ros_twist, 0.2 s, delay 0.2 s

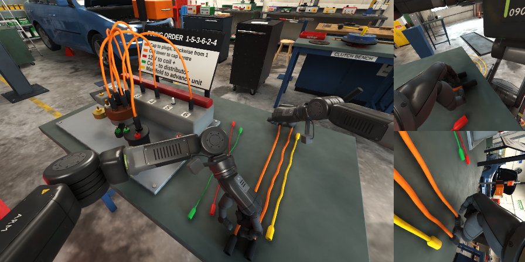R 734 -364 12, 49 -36 -79, 52 85 -7, 7, tips 17 31 106, 18 63 108, 6 44 74, -10 40 66, -21 39 60. L 317 -94 13, -44 13 -89, 53 83 -14, 7, tips 18 -31 107, 18 -63 108, 6 -43 74, -10 -40 66, -21 -39 59. Base. Head 0 30. Camera 173 -2 448, 77 0 -64, 0 -100 0

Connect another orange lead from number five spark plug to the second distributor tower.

right_twist: {linear: {x: -0.004, y: 0.000, z: -0.007}, angular: {x: 0.00, y: 0.00, z: 0.00}}
right_gripper: {position: 0.000}
right_thumb: {thumb_x: 0.000, thumb_y: 0.000, thumb_z: 0.000}
right_index: {index_x: 0.006, index_y: -0.020, index_z: 0.001}
right_middle: {middle_x: 0.000, middle_y: 0.000, middle_z: 0.000}
right_ring: {ring_x: 0.000, ring_y: 0.000, ring_z: 0.000}
right_little: {little_x: 0.000, little_y: 0.000, little_z: 0.000}
left_twist: {linear: {x: -0.002, y: 0.003, z: -0.010}, angular: {x: 0.00, y: 0.00, z: 0.00}}
left_gripper: {position: 0.000}
left_thumb: {thumb_x: 0.000, thumb_y: 0.000, thumb_z: 0.000}
left_index: {index_x: 0.000, index_y: 0.020, index_z: 0.001}
left_middle: {middle_x: 0.000, middle_y: 0.000, middle_z: 0.000}
left_ring: {ring_x: 0.000, ring_y: 0.000, ring_z: 0.000}
left_little: {little_x: 0.000, little_y: 0.000, little_z: 0.000}
cmd_vel: {linear: {x: 0.000, y: 0.000}, angular: {z: 0.00}}
head: {pan: 0.00, tilt: 0.00}
